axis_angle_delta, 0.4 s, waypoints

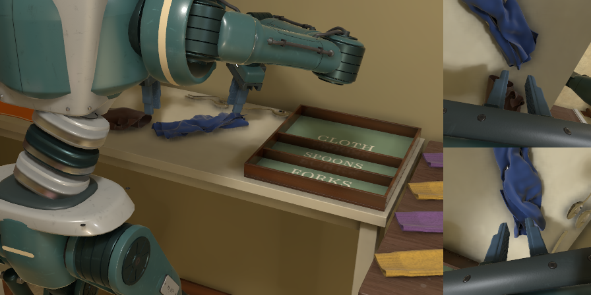R 488 -134 67, 4 26 -96, 72 66 21, 26. L 395 39 68, 0 -2 -100, -100 -1 0, 26. Base. Camera -886 -650 719, 82 33 -46, 38 -93 1

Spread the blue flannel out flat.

right position: 0.3 -1.0 -0.3; rotation: -0.09 -0.15 -0.99 21.4
left position: -1.5 -4.0 0.3; rotation: -0.32 -0.15 0.93 27.0
base: 0.0 0.0 0.0
